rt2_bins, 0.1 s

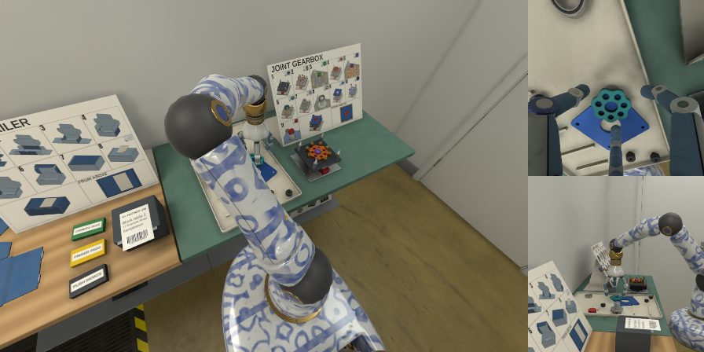R 503 -102 41, 0 0 -100, -79 -61 0, 82, tips 0 -51 147, 42 24 147, -41 24 147. Base. Camera 7 118 613, 54 -27 -80, -45 -89 0

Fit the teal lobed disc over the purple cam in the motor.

0 129 129 127 128 128 120 135 128 129 128 128 128 128 129 127 128 128 128 128
